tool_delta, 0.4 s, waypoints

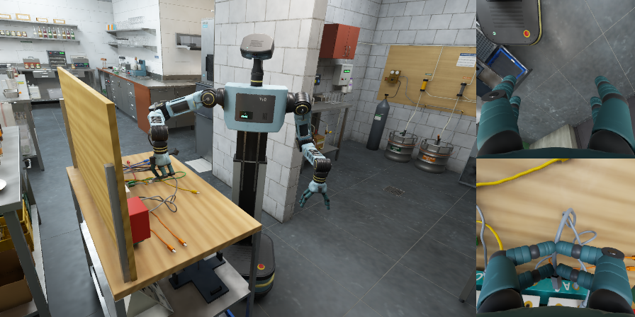R -313 563 1048, 1 100 0, 74 -1 -67, 0, tips 19 -7 108, 19 7 108, -19 8 109, -19 -9 109. L 428 705 1122, 0 100 0, 100 0 -6, 112, tips 19 66 131, 19 -66 131, -19 -66 131, -19 66 131. Base. Camera 1540, 2 39 92, 100 -5 0

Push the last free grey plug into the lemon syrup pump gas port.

R430444521500499521500t500514486i500479478m500479478r500521478 L500500500500500500500t500500500r500500500 B500500500
